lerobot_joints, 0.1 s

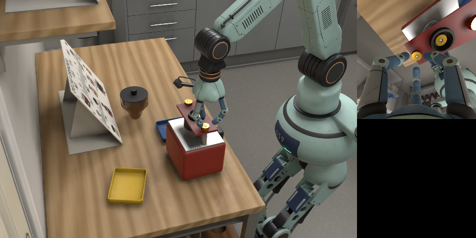R joints -8 9 106 -2 56 162, 427 56 240, 0 0 -100, -90 -44 0, 36, tips 0 -26 147, 22 13 146, -23 13 147. Torso joints 262. Base. Camera 895 928 1002, -31 -73 -61, -92 38 2
{"j1.pos": -7.7, "j2.pos": 9.3, "j3.pos": 105.7, "j4.pos": -1.7, "j5.pos": 56.5, "j6.pos": 162.2, "grip.pos": 25, "thumb_x.pos": 0.0, "thumb_y.pos": -26.1, "thumb_z.pos": 146.9, "index_x.pos": 21.9, "index_y.pos": 13.1, "index_z.pos": 146.4, "middle_x.pos": -22.6, "middle_y.pos": 12.9, "middle_z.pos": 146.5, "t1.pos": 261.8, "forward.pos": 0.0, "left.pos": 0.0, "turn_left.pos": 0.0}

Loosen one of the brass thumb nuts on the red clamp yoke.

{"j1.pos": -7.5, "j2.pos": 10.4, "j3.pos": 107.2, "j4.pos": -1.7, "j5.pos": 53.8, "j6.pos": 162.1, "grip.pos": 18, "thumb_x.pos": 0.0, "thumb_y.pos": -20.1, "thumb_z.pos": 146.9, "index_x.pos": 17.9, "index_y.pos": 10.1, "index_z.pos": 146.4, "middle_x.pos": -18.6, "middle_y.pos": 10.9, "middle_z.pos": 146.5, "t1.pos": 261.8, "forward.pos": -0.1, "left.pos": 0.0, "turn_left.pos": 0.0}
